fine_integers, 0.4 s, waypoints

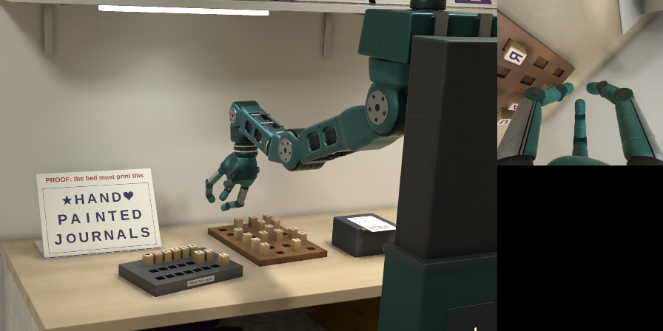R 720 68 97, 53 20 -83, 78 28 56, 25, tips 0 -21 152, 18 10 153, -18 10 153. Base. Camera -1148 892 649, 88 -42 -22, -42 -90 5
71953,6809,9742,15678,22232,6930,2482,0,-2068,15226,1799,1039,15257,-1790,1034,15263,0,0,0

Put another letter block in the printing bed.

68323,1868,9472,6565,28234,2947,2497,0,-2098,15288,1808,1086,15269,-1800,1081,15275,0,-1,-1
